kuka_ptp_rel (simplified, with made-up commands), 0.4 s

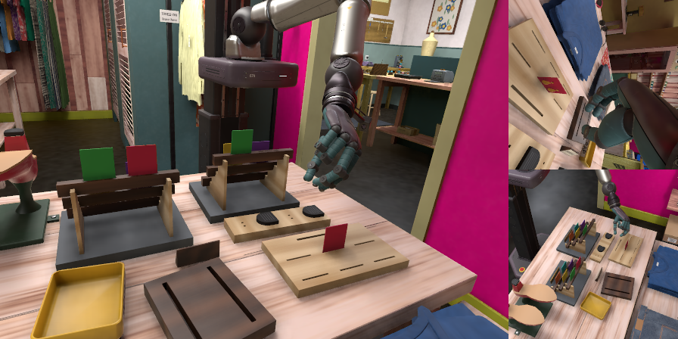R joints -25 73 -50 85 -9 1 23, 665 -198 139, -6 -64 -76, 99 -14 4, 20, tips 15 30 125, 24 64 125, 7 64 125, -10 40 66, -21 39 59. Torso joints 811. Base. Camera 1051 -581 355, -78 51 -36, 52 85 6

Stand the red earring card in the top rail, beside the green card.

PTP_REL {A1 2.09, A2 6.40, A3 0.60, A4 -10.82, A5 1.81, A6 5.16, A7 1.89}
